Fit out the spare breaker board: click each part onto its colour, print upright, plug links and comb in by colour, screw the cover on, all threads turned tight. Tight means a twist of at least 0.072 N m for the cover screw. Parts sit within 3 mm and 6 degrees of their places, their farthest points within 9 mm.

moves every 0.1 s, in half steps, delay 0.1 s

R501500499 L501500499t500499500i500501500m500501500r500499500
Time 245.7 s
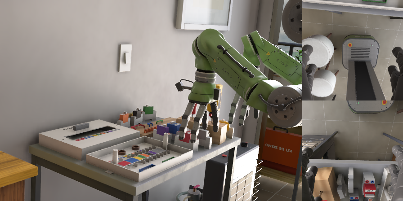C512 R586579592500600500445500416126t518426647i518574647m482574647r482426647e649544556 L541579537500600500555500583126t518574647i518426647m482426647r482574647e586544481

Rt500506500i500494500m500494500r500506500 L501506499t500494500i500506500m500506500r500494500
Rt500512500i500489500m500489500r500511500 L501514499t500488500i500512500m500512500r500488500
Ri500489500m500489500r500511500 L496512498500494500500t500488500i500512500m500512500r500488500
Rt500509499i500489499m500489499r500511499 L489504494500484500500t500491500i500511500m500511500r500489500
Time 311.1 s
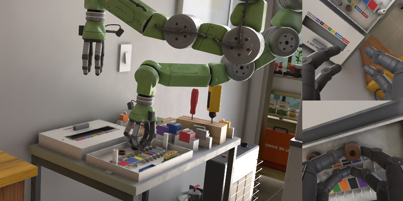C512 R497610587495600500578504562018t519483646i518518645m482502640r482493643e576536599 L457545570500600500500500400039t518527646i518472647m482472647r482528647e524508543

Rt500518492i500475489m500487493r500518490
Rt500504498i500494498m500497498r500505498
Rt500499500i500501500m500501500r500499500
Rt500499500i500501500r500499500
Rt500499500i500501500m500502501r500499500
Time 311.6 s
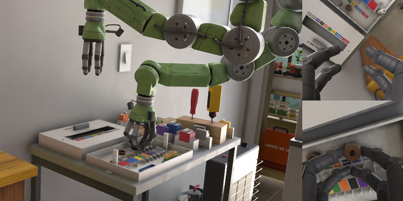C512 R497610587495600500578504562022t519481646i518519646m482503639r482491644e576536599 L457545570500600500500500400039t518527646i518472647m482472647r482528647e524508543

Rt500498500i500502500m500503501r500499500
Rt500495500i500505500m500512503r500492500
Rt500494500i500506500m500520506r500490501
R503500500t500497501i500503501m500525508r500489502
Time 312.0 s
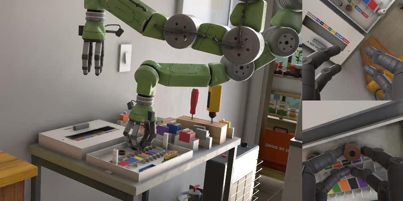C512 R497610587495600500578504562029t519478646i518522646m482507640r482486644e576536599 L457545570500600500500500400039t518527646i518472647m482472647r482528647e524508543

Rm500515505r500492502
Rm500514505r500492502
Ri500499500m500515505r500496501
Rm500517505
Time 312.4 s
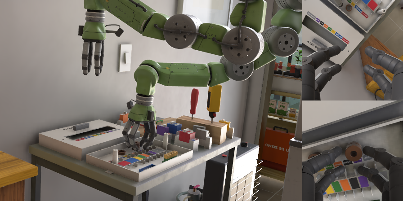C512 R497610586494600500578504562033t519476647i518524647m482516644r482477646e576536599 L456545570500600500500500400039t518527646i518472647m482472647r482528647e524508543

Rm500518504 L504498502
Rm500520504
R508502503m500521504
R508496503m500522505
R510492505m500524504
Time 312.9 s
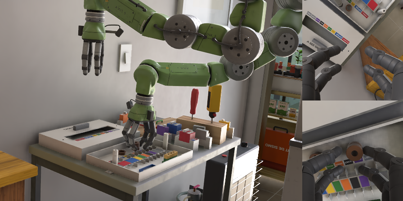C512 R496609586494600500578504562032t519476647i518524647m482518645r482476647e576536598 L456545570500600500500500400039t518527646i518472647m482472647r482528647e524508543

R510492505m500524504
Rm500521503
Rm500508501
Rm500496499
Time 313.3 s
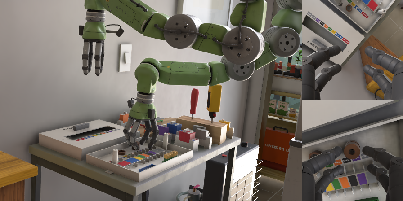C512 R497608587494600500578504562032t519476647i518524647m482534649r482476647e577536599 L457545570500600500500500400039t518527646i518472647m482472647r482528647e524508543

Rt499505499i500496500m500493498r500504500
Rt499506499i500490500m500487498r500509500
Rt500506500i500493500m500485499r500511500
Rt500505500i500494500m500487499r500505500
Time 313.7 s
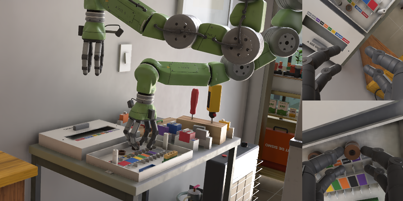C512 R497609587495600500578504562023t518480647i518519647m482524647r482482647e577536599 L456545570500600500500500400039t518527646i518472647m482472647r482528647e524508543

Rt500501500i500497499m500495500
Rt500506497i500489496m500493497r500507497
Rt500512495i500481492m500486494r500514494
Rt500515494i500478491m500482492r500518492
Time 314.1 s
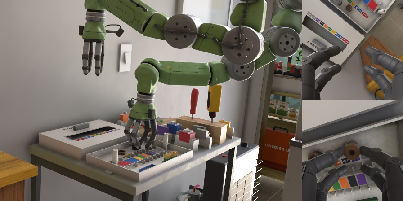C512 R497608587495600500578504562020t518481646i518517647m482521647r482490644e577536599 L457545570500600500500500400039t518527646i518472647m482472647r482528647e524508543

Ri500480491r500513494
Ri500481492r500506497
Rr500501500
Rm500484494
hold
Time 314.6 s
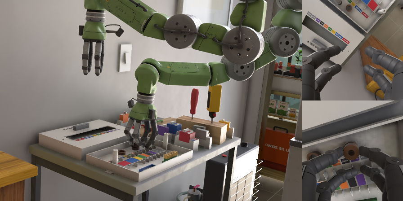C512 R498609587495600501578504563019t518481647i518516646m482520646r482501640e577536599 L457545570500600500500500400039t518527646i518472647m482472647r482528647e524508543

R499498499t500519491i500475488m500477490r500505497
R500504497t500527486i500465480m500467483r500515490
R501510499i500464479m500466482r500515490
R501514499t500528486r500510493
R500518497t500527487m500467484r500504498
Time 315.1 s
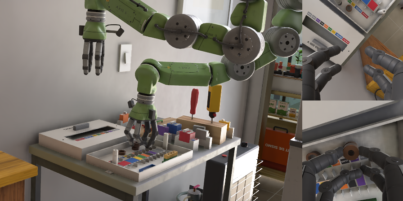C512 R498609587495600500577504563018t518481646i518515646m482519645r482511633e576536599 L457544570500600500500500400039t518527646i518472647m482472647r482528647e524508543

R503524497i500467481r500502500
R503528497i500465480m500466482r500501501
R504534496
R506536497
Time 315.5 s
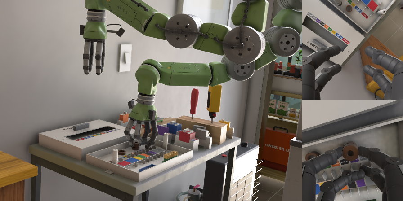C512 R498609587494600501577504563018t518480646i518514645m482519645r482513632e576536599 L457544570500600500500500400039t518527646i518472647m482472647r482528647e524508543

hold
R504534496
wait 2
R505538493
R502544490
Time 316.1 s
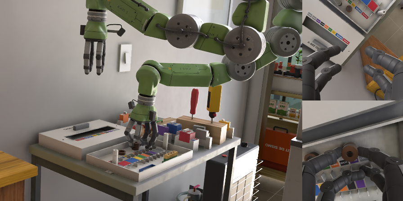C512 R498610588494600501577504563018t518479646i518513644m482519644r482513631e576536599 L458544570500600500500500400039t518527646i518472647m482472647r482528647e524508543

hold
hold
hold
hold
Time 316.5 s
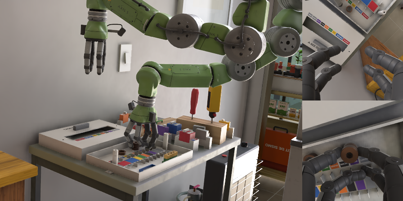C512 R498611588493600501577505563018t518479646i518513644m482520644r482514631e576536599 L458544571500600500500500400039t518527646i518472647m482472647r482528647e524508543

R502496493
R497462494
R495458494
R497470494
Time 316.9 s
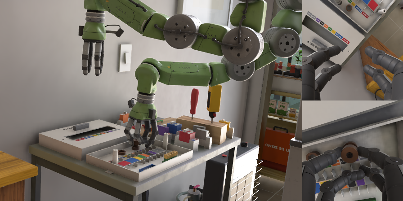C512 R496606587494600500578504563018t518480646i518514645m482516645r482510632e577535599 L456545570501600500500500400039t518527646i518472647m482472647r482528647e523508543

hold
R506494500
hold
hold
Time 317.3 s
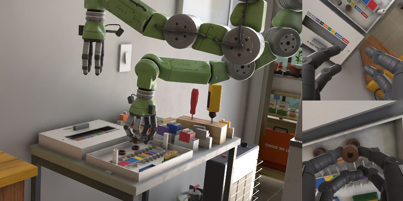C512 R497604586494600500578504562018t518480646i518514645m482515645r482510632e577535599 L457544570500600500500500400039t518527646i518472647m482472647r482528647e524508542

hold
hold
R503502500501506501500
R504506499501514501500
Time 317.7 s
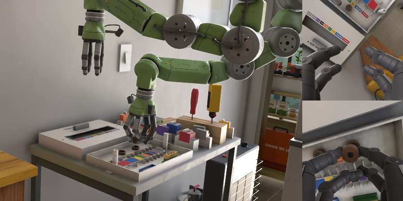C512 R497605587494600501579504561018t518480646i518514646m482515645r482510631e577535599 L456545570500600500500500400039t518527646i518472647m482472647r482528647e524508543

R503510500501518501500
R501510501504520502500
R503510500504518502500
R501508499503516500500
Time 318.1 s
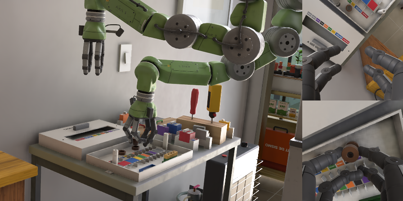C512 R497607587494600504587503550018t518480646i518514646m482515645r482510631e577536598 L457545570500600500500500400039t518527646i518472647m482472647r482528647e524508543

R501504499i500465478m500471483
R503502500500504500500
hold
hold
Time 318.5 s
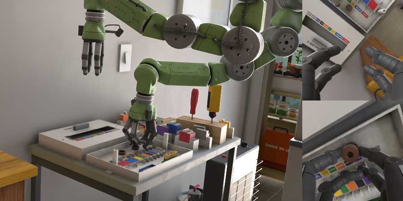C512 R497608587494600504589503545018t518480646i518514645m482515645r482510631e576536598 L457545570500600500500500400039t518527646i518472647m482472647r482528647e524508543

hold
R503498500
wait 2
R503500500
R504504499
R503506500
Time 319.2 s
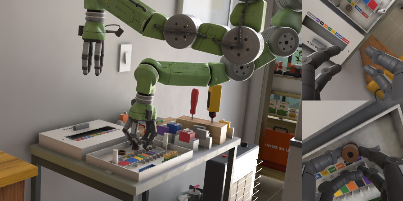C512 R497609587494600504589503545018t518480646i518514645m482515645r482510631e576536598 L457545570500600500500500400039t518527646i518472647m482472647r482528647e524508543

R503508500
R503506500
R503504500
hold
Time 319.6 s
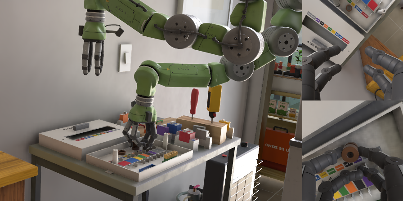C512 R497610587494600504589503545018t518480646i518514645m482515645r482510631e576536598 L457545570500600500500500400039t518527646i518472647m482472647r482528647e524508543

hold
Rt500489500i500505499
Rt500485499i500506499
hold
Ri500507499
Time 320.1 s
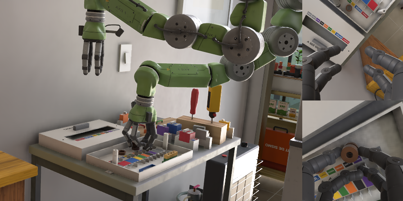C512 R497610587494600504589503545031t518470646i518517644m482515645r482510631e576536598 L457545570500600500500500400039t518527646i518472647m482472647r482528647e524508543

Rt500502501i500508501
Rt500506501i500504502
Rt500506501
Ri500499502
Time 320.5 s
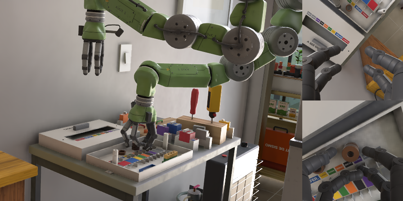C512 R497610587494600504589503545039t518470646i518524645m482515645r482510631e576536598 L457545570500600500500500400039t518527646i518472647m482472647r482528647e524508543

hold
Rt500501500
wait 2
R504488502
R503476500
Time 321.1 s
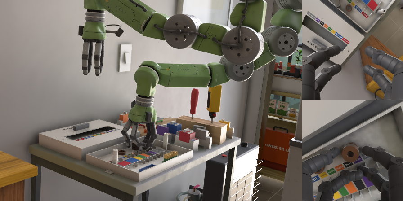C512 R497610587494600504589503545035t518472646i518523647m482515645r482510631e576536598 L457545570500600500500500400039t518527646i518472647m482472647r482528647e524508543

R500470497
R499474496
R499484499
R500492500
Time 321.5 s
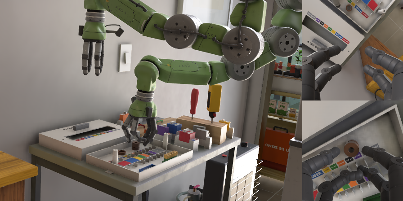C512 R497605586494600504589503546035t518472646i518523647m482515645r482510631e576535597 L457545570500600500500500400039t518527646i518472647m482472647r482528647e524508543

hold
hold
Rt500503500i500497500m500496500r500480515
Rt500505500i500495500m500499502
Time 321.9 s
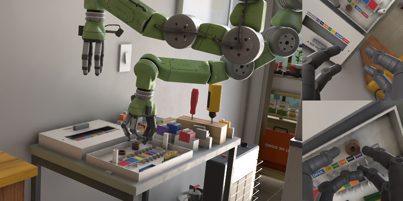C512 R496604586494600504589503545034t518473646i518523647m482515645r482509632e576535597 L457545570500600500500500400039t518527646i518472647m482472647r482528647e524508543

Ri500495500m500498501r500481514
Rt500505500i500495500m500497501
Rt500505500i500495500m500496500
Rt500505500i500495500m500497500
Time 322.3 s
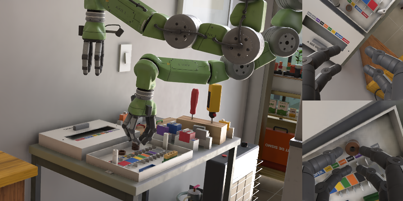C512 R496604586494600504589503545022t518479646i518517647m482512647r482490646e576535597 L457545570500600500500500400039t518527646i518472647m482472647r482528647e524508543

Rt500505500i500495500
Rt500505500i500495500
Rt500505500i500496500
Rt500505500
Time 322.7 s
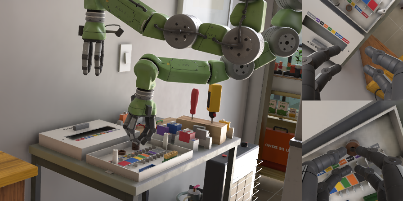C512 R496604586494600504589503545010t518485646i518512647m482510646r482490646e576535597 L457545570500600500500500400039t518527646i518472647m482472647r482528647e524508543

Rt500505500
Rt500504498i500492497m500492497r500507497
Rt500501500i500499500m500499500r500500501
Rt500500501m500501500
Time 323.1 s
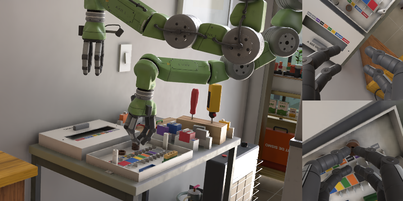C512 R496604586494600504589503545000t518490645i518507645m482507645r482493645e576535597 L457545570500600500500500400039t518527646i518472647m482472647r482528647e524508543

Rt500500501i500503501m500503501r500497501
hold
hold
R503504500
R503508500
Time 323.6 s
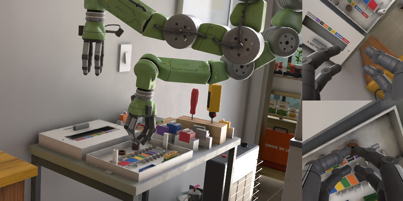C512 R496605586494600504589503545004t518490646i518510646m482510646r482490646e576535597 L457545570500600500500500400039t518527646i518472647m482472647r482528647e524508543

R503512500
R506516500
R507522502
R507528502i500500501
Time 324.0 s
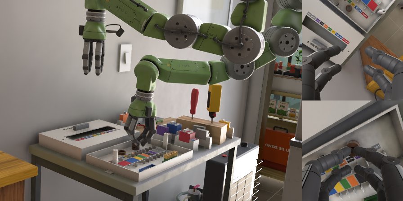C512 R496605586493600505589504545004t518490646i518510645m482510646r482490646e576535597 L457544570500600500500500400039t518527646i518472647m482472647r482528647e524508543

R510534502i500501501m500499500r500501500
R511538503t500504499i500496500m500494498r500506498
R511538503t500507497i500490497m500489495r500512495
Rt500511496i500483494m500483492r500517492
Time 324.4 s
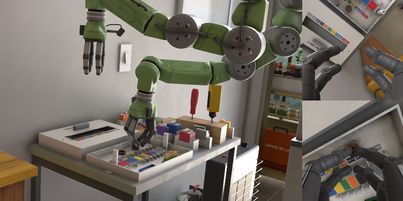C512 R496606586492600505589505545003t518492645i518511644m482506645r482493645e576535597 L457544570500600500500500400039t518527646i518472647m482472647r482528647e524508543

Rt500511495i500482493m500485492r500515492
Rt500510496i500482494m500484492r500516492
R511532501t500508497i500484494m500485492r500515492
R513518502t500506498i500486495m500486493r500514493
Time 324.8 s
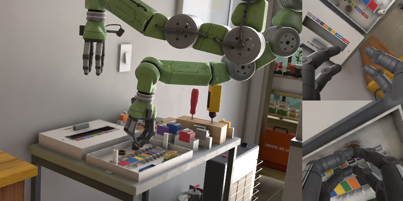C512 R496607586492600505589505545000t518497642i518507643m482505645r482495645e576536597 L457545570500600500500500400039t518527646i518472647m482472647r482528647e524508543

R510504502
R507492502t500506498i500487495
R504482502t500494503i500504503m500505502r500496502
R503480500i500504503
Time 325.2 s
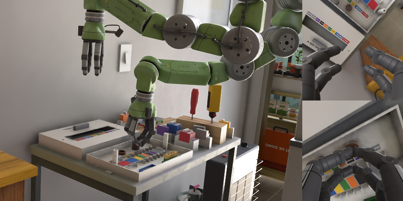C512 R496605586494600505589503545000t518494644i518506644m482506645r482494645e576535597 L456545570500600500500500400039t518527646i518472647m482472647r482528647e524508543

Rt500496502m500504502r500496502
hold
hold
hold
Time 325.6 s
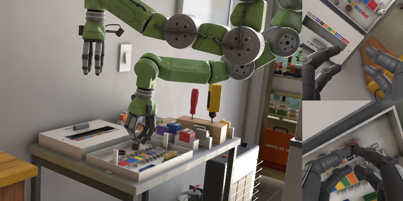C512 R497604586494600504589503545004t518490646i518510647m482510647r482491647e576535597 L457545570500600500500500400039t518527646i518472647m482472647r482528647e524508543

R501482501t500496500i500504500m500504500r500496500
R507466502500502500500t500490500i500510500m500510500r500490500
R524454508500510500500t500485500i500515500m500515500r500485500
R543454518499522499500t500483500i500518500m500518500r500482500
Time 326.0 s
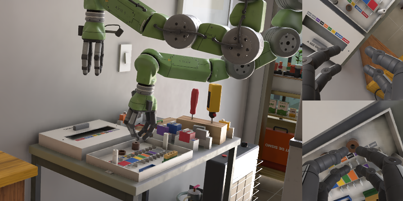C512 R498598587494600504590503543020t518481647i518517647m482517647r482483647e578534598 L456545570500600500500500400039t518527646i518472647m482472647r482528647e524508543

R563462529499534499500t500482500i500519500m500519500r500481500
R581476537497544497500t500484500i500518500m500518500r500482500
R595486544497552497500t500489500
R599492545497556497500
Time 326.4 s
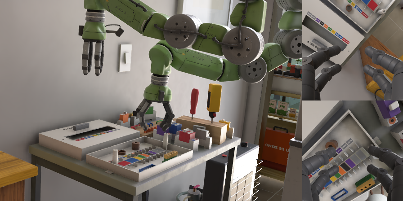C512 R514592594496600504599503514060t518462647i518538647m482538647r482463647e592538602 L457545570500600500500500400039t518527646i518472647m482472647r482528647e524508543

R602494546497556497500
R602494546496556496500
R601496547496556496500
R597498545497554497500
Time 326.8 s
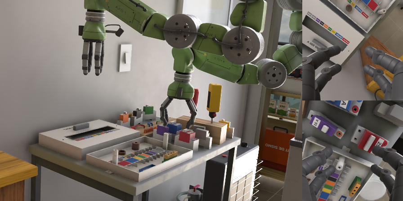C512 R535590604498600501596502473065t518460647i518540647m482540647r482460647e612542606 L457545570500600500500500400039t518527646i518472647m482472647r482528647e524508543

R590502541497548497500
R579506534499542499500
R555514523500530497500
R530518513500516497500
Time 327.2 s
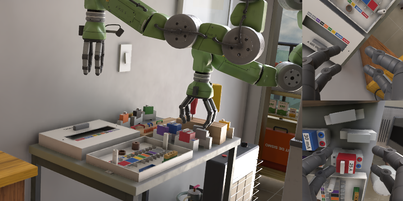C512 R550592611499600500584501446065t518460647i518540647m482540647r482460647e627543606 L457545570500600500500500400039t518527646i518472647m482472647r482528647e524508543

R514514506
R507506502500502500500
hold
R501500499
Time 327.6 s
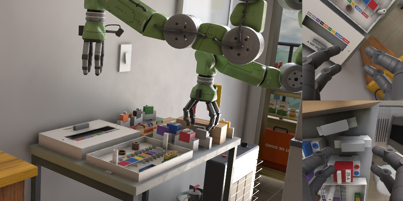C512 R552593612500600500582500443065t518460647i518540647m482540647r482460647e628543605 L457545570500600500500500400039t518527646i518472647m482472647r482528647e524508543

hold
hold
R503512500t500503500i500497500m500497500r500503500
R501526499t500509500i500492500m500492500r500508500
R501532499t500512500i500488500m500488500r500512500
